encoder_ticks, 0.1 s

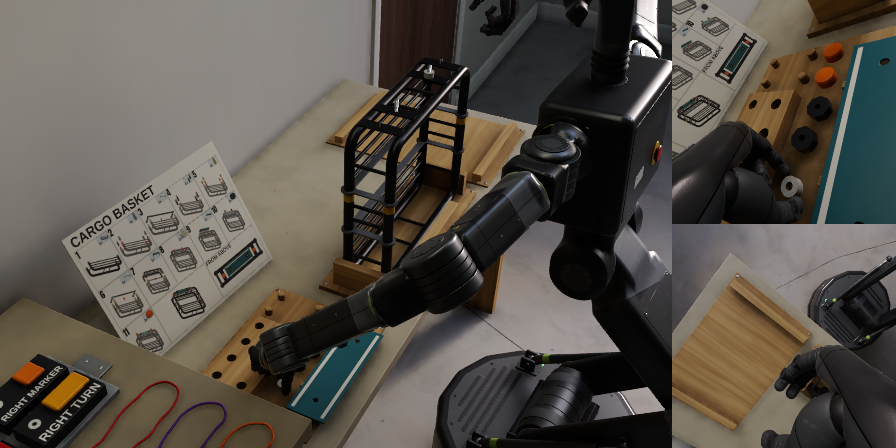R joints 136 72 -101 114 -76 98 37, 430 -346 392, 79 8 -61, -61 -6 -79, 41, tips 15 19 124, 24 75 125, 6 75 125, -10 40 66, -21 39 60. L joints 93 87 -130 70 156 -44 -97, 352 583 16, 0 0 -100, -77 64 0, 12, tips 15 -28 125, 15 -67 126, 6 -43 74, -10 -40 66, -22 -39 59. Torso joints 242. Base. Camera -310 1408 1180, 44 -67 -60, -83 -55 0
3591,2868,899,3350,1181,3162,2473,41,15,19,124,24,75,125,6,75,125,-10,40,66,-21,39,60,3109,3040,573,2847,3825,1545,948,12,15,-28,125,15,-67,126,6,-43,74,-10,-40,66,-22,-39,59,242,0,0,2048

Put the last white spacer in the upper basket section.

3591,2868,899,3350,1181,3162,2473,42,15,18,125,24,75,126,6,76,125,-10,41,66,-21,39,60,3109,3040,572,2848,3825,1547,946,5,14,-33,125,15,-61,126,6,-43,74,-10,-40,66,-21,-39,60,242,0,0,2048
